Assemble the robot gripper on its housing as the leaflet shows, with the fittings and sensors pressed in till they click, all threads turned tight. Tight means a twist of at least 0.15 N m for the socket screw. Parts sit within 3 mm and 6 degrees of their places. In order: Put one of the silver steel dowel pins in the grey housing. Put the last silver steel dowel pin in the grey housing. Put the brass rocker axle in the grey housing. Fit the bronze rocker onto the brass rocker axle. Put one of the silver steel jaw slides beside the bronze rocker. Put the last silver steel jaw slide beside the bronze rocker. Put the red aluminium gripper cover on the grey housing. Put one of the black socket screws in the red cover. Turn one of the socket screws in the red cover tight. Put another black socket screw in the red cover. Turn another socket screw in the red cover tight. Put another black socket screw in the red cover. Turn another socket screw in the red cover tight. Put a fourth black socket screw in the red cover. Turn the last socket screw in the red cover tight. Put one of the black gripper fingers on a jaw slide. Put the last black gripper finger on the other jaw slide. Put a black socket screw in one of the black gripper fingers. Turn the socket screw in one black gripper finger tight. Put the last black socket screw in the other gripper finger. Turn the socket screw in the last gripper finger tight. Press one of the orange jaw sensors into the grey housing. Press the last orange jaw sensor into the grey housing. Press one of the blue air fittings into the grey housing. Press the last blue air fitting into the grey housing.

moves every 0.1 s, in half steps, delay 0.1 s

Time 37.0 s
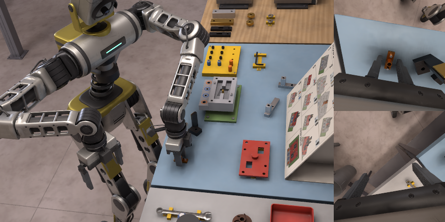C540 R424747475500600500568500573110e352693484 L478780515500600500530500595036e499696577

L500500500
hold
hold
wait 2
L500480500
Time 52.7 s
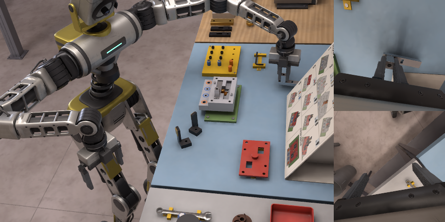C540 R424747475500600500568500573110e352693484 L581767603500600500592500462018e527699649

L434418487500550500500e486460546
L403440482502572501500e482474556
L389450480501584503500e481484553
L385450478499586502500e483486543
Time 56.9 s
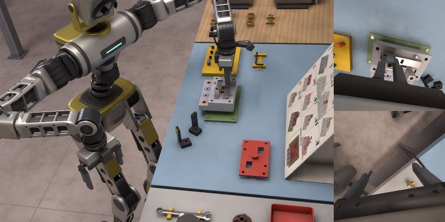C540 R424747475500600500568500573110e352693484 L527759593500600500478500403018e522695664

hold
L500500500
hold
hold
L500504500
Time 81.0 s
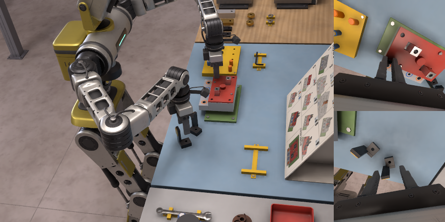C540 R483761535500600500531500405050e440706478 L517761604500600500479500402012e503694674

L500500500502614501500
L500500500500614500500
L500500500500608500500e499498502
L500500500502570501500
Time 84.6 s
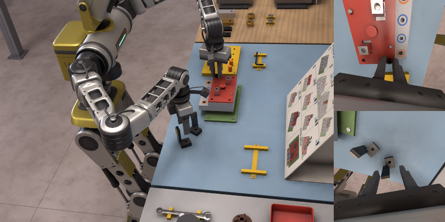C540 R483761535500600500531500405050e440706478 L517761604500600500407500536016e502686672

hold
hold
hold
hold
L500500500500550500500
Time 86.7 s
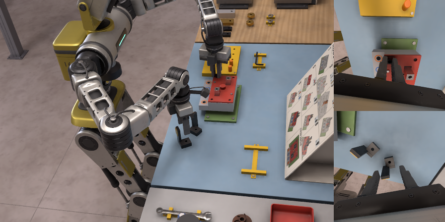C540 R483762535500600500531500405050e439706478 L517761604501600500579500439012e503694674

L499500502499620502500
L499500502502620501500
L500500500502620501500
L500500500502620501500e501502498
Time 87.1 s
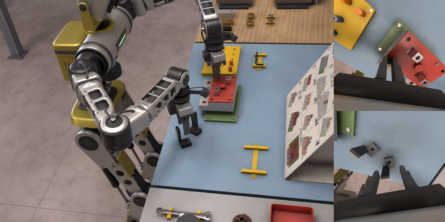C540 R483762535500600500531500405050e439706478 L517761604500600500502500400012e503695674

L500500500502620501500
L500500500502620501500
L500500500500616500500
L500500500500592500500
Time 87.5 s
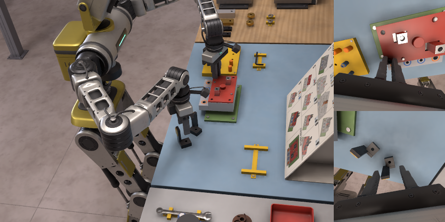C540 R483762535500600500531500405050e439706478 L517761604500600500424500435012e503696674

L500500500500566500510e499494502
L500500500500536500506
hold
hold
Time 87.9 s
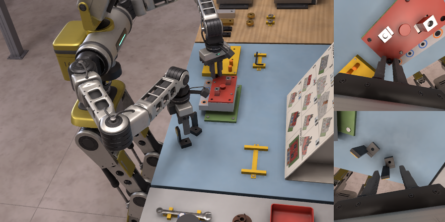C540 R483762535500600500531500405050e439706478 L517761604500600500408500461018e503695674

L500500500500490500500
L500500500500450500500
L500500500500406500500
L500500500500384500500
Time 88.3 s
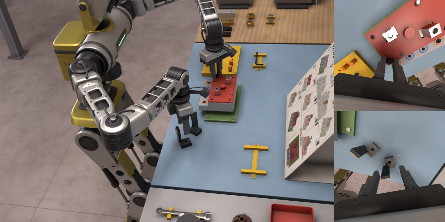C540 R483762535500600500531500405050e439706478 L517761604500600500427500431018e503695674

L500500500500380500500
L500500500500380500500e500490496
L500500500500380500500
L500500500500380500500
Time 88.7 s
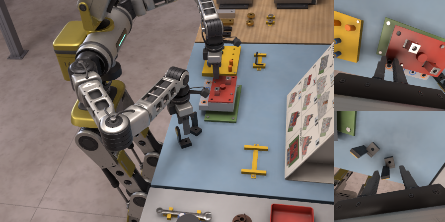C540 R483762535500600500531500405050e439706478 L517761604500600500508500400018e503694674

L500500500498380499500
L500500500499380497500
L500500500501380498500e500490496
L500500500500380500500
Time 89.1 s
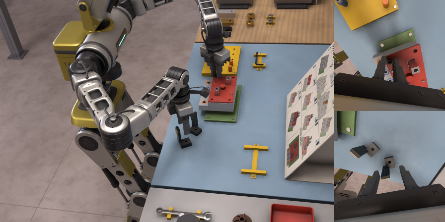C540 R483762535500600500531500405050e440706478 L517761604500600500583500444018e503693674

L500498500500380500500
L499500502500380500500
L500500500498380499500e498488499
L500500500498380499500
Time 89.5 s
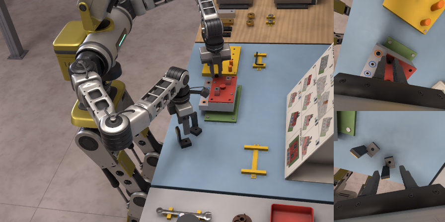C540 R483762535500600500531500405050e439706478 L517761604500600500596500529018e503691673

L500500500500380500500
L500500500500380500500
L500500500501380498500
L500500500501380498500e499488497
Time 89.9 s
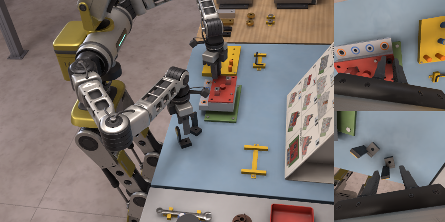C540 R483762535500600500531500405050e439706478 L517761604500600500537500593018e502690673

L500500500500380500500
L500500500500380500500
L500500500500380500500e498486495
L500500500500380500500
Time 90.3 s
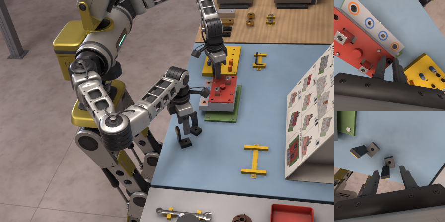C540 R483762535500600500531500405050e439706478 L517761604500600500451500587018e502688672

L500500500500384500500
L500500500500406500500
L500500500500434500482
L500500500500466500500
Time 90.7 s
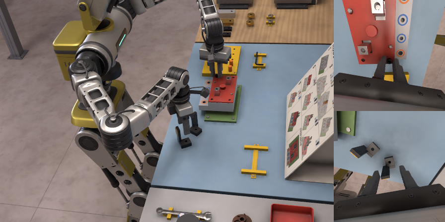C540 R483762535500600500531500405050e439706478 L517761604500600500406500535012e502686672

hold
hold
hold
hold
L500500500500550500500
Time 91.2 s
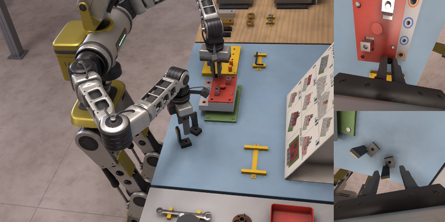C540 R483762535500600500531500405050e439706478 L517761604500600500405500531012e502686672

L500500500500600500500e500504504
L500500500500618500500
L500500500500618500500
L500500500500620500500
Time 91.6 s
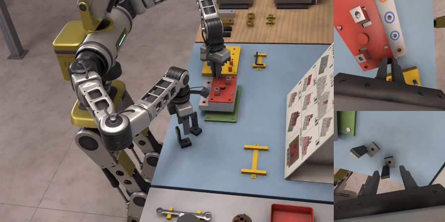C540 R483762535500600500531500405050e439706478 L517761604500600500446500584012e502688672

L500500500500620500500
L500500500500620500500e500506504
L499500502500620500500
L499500502500620500500
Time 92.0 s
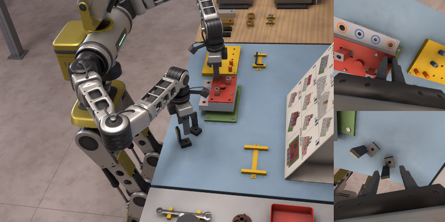C540 R483762535500600500531500405050e439706478 L517761604500600500532500595012e502690673

L499500502502620501500
L499500502502620501500
L499500502502620501500e500502500
L499500502502620501500
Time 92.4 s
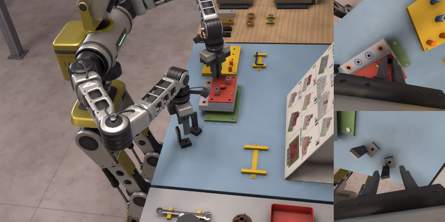C540 R483762535500600500531500405050e439706478 L517761604500600499594500534012e503692674

L499500502502620501500
L499500502502620501500
L499500502502620501500
L499500502502620501500e501502498
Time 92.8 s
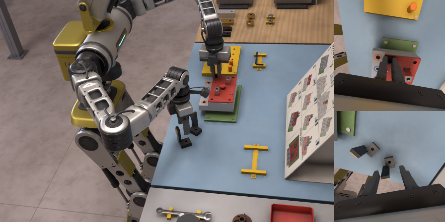C540 R483762535500600500531500405050e439706478 L517761604501600500586499448012e503694674

L499500502501620503500
L499500502501620503500
L500500500502620501500
L500500500500620500500e500500500
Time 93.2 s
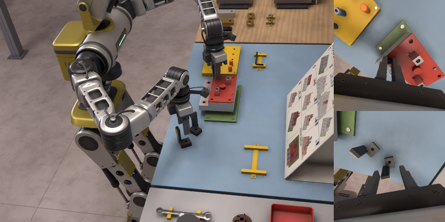C540 R483762535500600500531500405050e439706478 L517761604500600500513500401012e503695674

L500500500500620500500
L500500500502620501500
L500500500502616501500
L500500500500594500500
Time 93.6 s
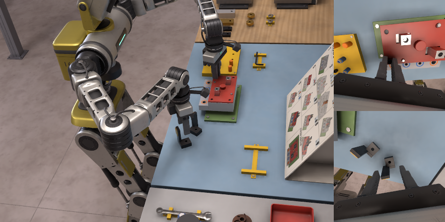C540 R483762535500600500531500405050e439706478 L517761604500600500431500427012e503696674

L500500500500566500510
L500500500500534500506
hold
hold
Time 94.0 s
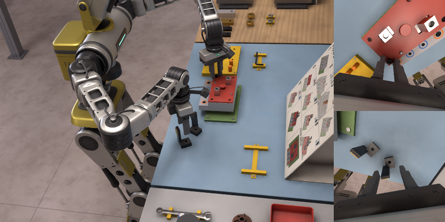C540 R483762535500600500531500405050e439706478 L517761604500600500408500461018e503697674

L500500500500492500500
L500500500500450500500e500490496
L500500500500406500500
L500500500500384500500
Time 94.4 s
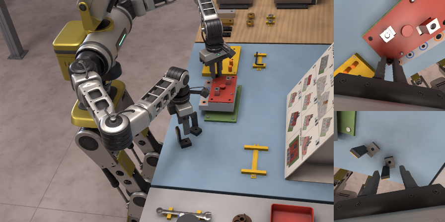C540 R483762535500600500531500405050e440706478 L517761604500600500421500439018e503695674

L500500500500380500500
L500500500500380500500
L500500500500380500500e500488496
L500500500501380498500
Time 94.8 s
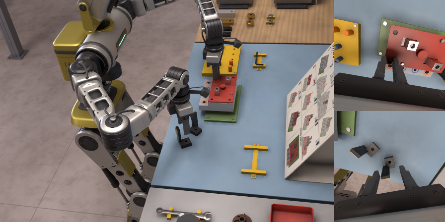C540 R483761535500600500531500405050e439706478 L517761604500600500497500400018e503694674

L500498500501380498500
L500500500498380499500
L500500500498380499500
L500500500500380500500
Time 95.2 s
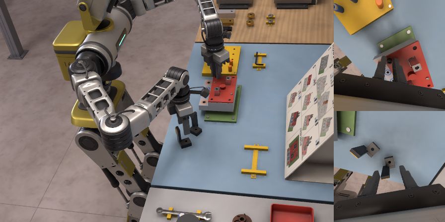C540 R483762535500600500531500405050e439706478 L517761604500600500576500435018e503693674

L500500500500380500500e499490497
L500500500500380500500
L500500500501380498500
L500500500501380498500
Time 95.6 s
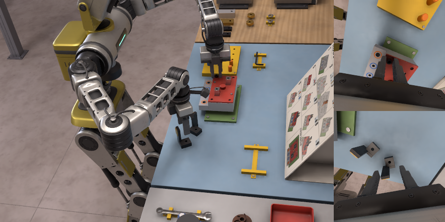C540 R483762535500600500531500405050e439706478 L517761604500600500598500518018e503692673

L500500500498380499500e498488499
L500500500498380499500
L500500500500380500500
L500500500500380500500
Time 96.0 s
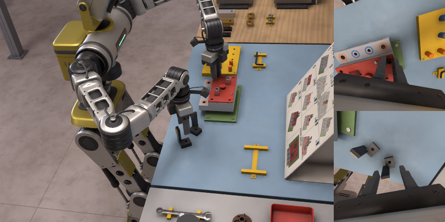C540 R483761535500600500531500405050e439706478 L517761604500600500547500588018e502690673

L500500500501380498500
L500500500501380498500e498484495
L500500500500380500500
L500498500500380500500
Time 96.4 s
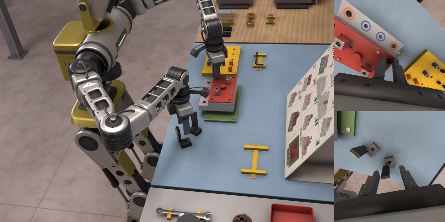C540 R483762535500600500531500405050e439706478 L517761604500600500461500592018e502688672

L500500500500384500500
L500500500498408499500
L500500500500436500482
L500500500500466500500
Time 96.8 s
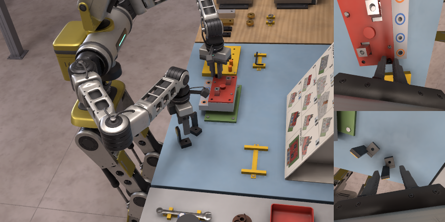C540 R483762535500600500531500405050e439706478 L517761604500600500408500540018e502686672

L500500500500488500500
hold
hold
hold
L500500500500550500500
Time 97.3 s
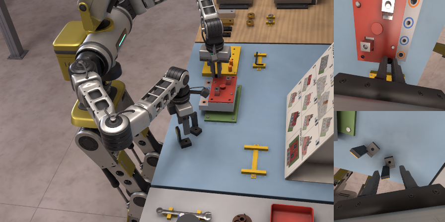C540 R483762535500600500531500405050e439706478 L517761604500600500405500531012e502686672

L500500500500600500500e501506503
L500500500500618500500
L500500500502618501500
L500500500502620501500
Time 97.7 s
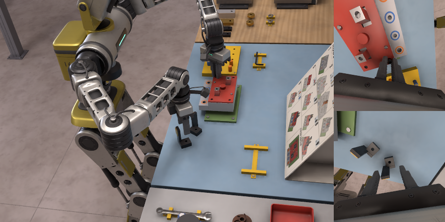C540 R483762535500600500531500405050e439706478 L517761604500600500446501584012e502688672

L500500500500620500500e500506504
L500500500500620500500
L499500502502620501500
L499500502502620501500
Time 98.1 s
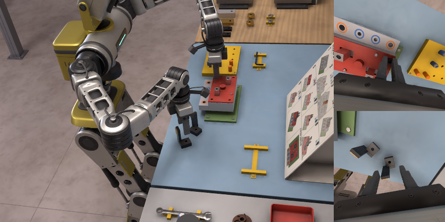C540 R483762535500600500531500405050e439706478 L517761604500600500532500595012e502690673

L499500502500620500500
L499500502499620502500e500502500
L499500502502620501500
L499500502502620501500
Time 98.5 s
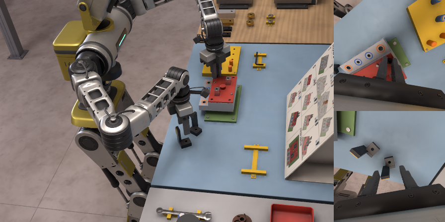C540 R483762535500600500531500405050e439706478 L517761604500600499594500534012e503691673

L499500502502620501500
L499500502502620501500
L499500502502620501500
L499500502502620501500e501502498
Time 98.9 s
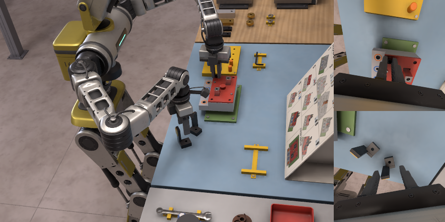C540 R483762535500600500531500405050e439706478 L517761604500600500586500448012e503694674

L499500502499620502500
L499500502501620503500
L500500500502620501500
L500500500500620500500e500500500
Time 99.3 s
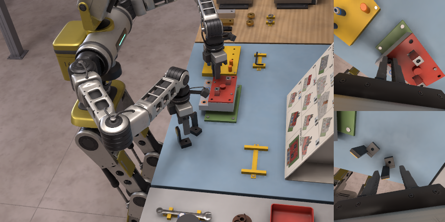C540 R483762535500600500531500405050e439706478 L517761604500600500513500401012e503695674

L500500500500620500500
L500500500502620501500
L500500500502616501500
L500500500500594500500
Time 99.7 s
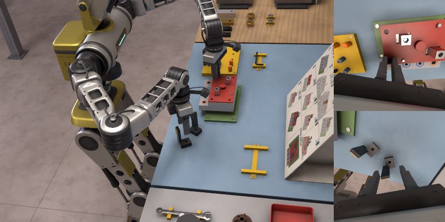C540 R483762535500600500531500405050e439706478 L517761604500600500432500427012e503696674

L500500500500566500510
L500500500500534500506
L500500500500512500500
hold
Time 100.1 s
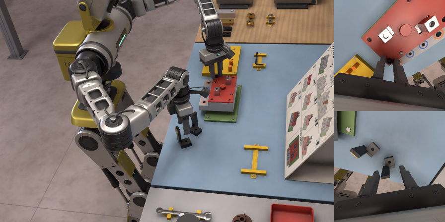C540 R483762535500600500531500405050e439706478 L517761604500600500408500461018e503697674

L500500500500490500500
L500500500500450500500e500488496
L500500500500406500500
L500500500501384498500
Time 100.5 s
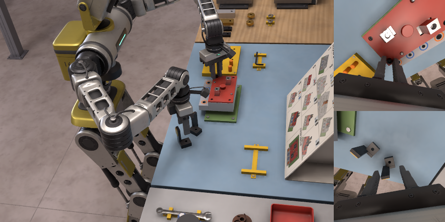C540 R483762535500600500531500405050e439706478 L517761604500600500420500440018e503695674

L500500500501380498500
L500500500498380499500
L500500500498380499500
L500500500500380500500e500488496
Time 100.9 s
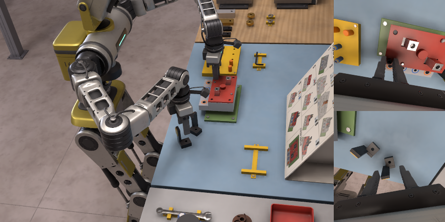C540 R483762535500600500531500405050e439706478 L517762604500600500497500400018e503695674

L500500500500380500500
L500498500498380499500
L499500502500380500500
L500500500500380500500
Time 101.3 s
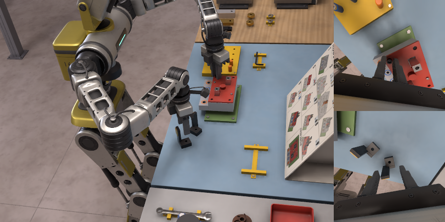C540 R483762535500600500531500405050e439706478 L517761604500600500576500435018e503693674

L501500498500380500500
L500500500501380498500e499488497
L500500500501380498500
L500500500498380499500
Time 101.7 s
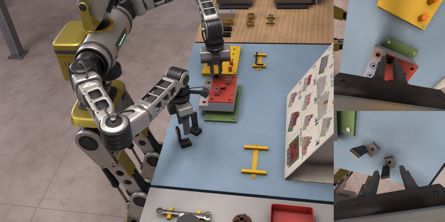C540 R483762535500600500531500405050e439706478 L517761604500600500598500518018e503692673

L500500500498380499500
L500500500500380500500e499488497
L500500500500380500500
L500500500500380500500
